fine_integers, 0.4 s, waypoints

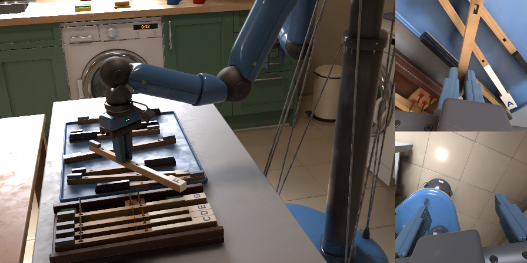R 221 -519 55, 0 0 -100, -48 -88 0, 94. L 446 519 98, 0 0 -100, -40 -91 0, 12. Base. Camera -57 1472 658, 27 -86 -42, -96 -29 -2
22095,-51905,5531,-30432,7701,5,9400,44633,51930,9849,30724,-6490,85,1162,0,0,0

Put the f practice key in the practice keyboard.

22098,-51928,5536,-30435,7702,6,9400,41915,58469,9934,31459,237,-19,30,0,-5,-1
